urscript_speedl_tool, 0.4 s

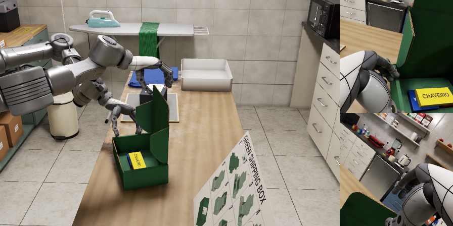R -37 481 1190, 35 93 14, 89 -38 25, 49, tips 13 18 134, 25 84 135, 6 83 135, -11 85 132. L -157 704 1266, 19 73 -65, -92 -11 -39, 70, tips 11 -7 134, 25 -94 135, 7 -93 135, -11 -95 132. Base. Camera 792, 0 44 90, 100 -1 0

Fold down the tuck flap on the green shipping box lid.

speedl(in_tool([-0.001, -0.010, 0.039, 0.00, 0.00, 0.00]), a=5) # right
rq_move(163) # right
set_thumb([0.002, 0.011, 0.000]) # right
set_index([0.000, -0.016, 0.000]) # right
set_middle([0.000, -0.016, 0.000]) # right
set_ring([0.000, -0.018, 0.000]) # right
speedl(in_tool([0.000, 0.000, 0.000, 0.00, 0.00, 0.00]), a=5) # left
rq_move(119) # left
set_thumb([0.000, -0.003, 0.001]) # left
set_index([0.000, 0.000, 0.000]) # left
set_middle([0.000, 0.000, 0.000]) # left
set_ring([0.000, 0.000, 0.000]) # left
set_base([0.000, 0.000, 0.000])
